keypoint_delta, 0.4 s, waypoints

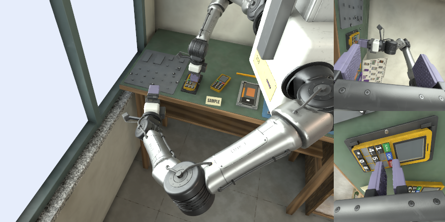R 153 876 1021, 0 100 0, 38 0 92, 14. L -39 742 741, 9 0 100, 0 -100 0, 94. Base. Camera 1787, 1 74 67, 100 -1 0

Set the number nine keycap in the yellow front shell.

R501498575478500506520500494 L500500500 B500500500
